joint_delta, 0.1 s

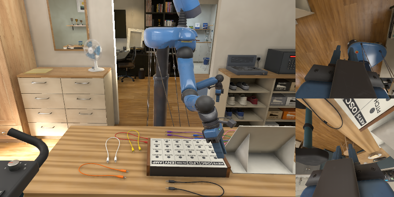R joints 76 50 61 21 -97 128, 313 -842 970, 40 -14 -91, 32 95 0, 25. L joints 6 -7 122 -8 -111 -16, 389 277 810, 7 13 -99, -11 -98 -14, 28. Torso joints 629. Base. Camera 189 -1581 1469, -24 90 -35, 96 26 1

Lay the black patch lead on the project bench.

R500503505500494503500 L500503507499489498500 T475 B500500500
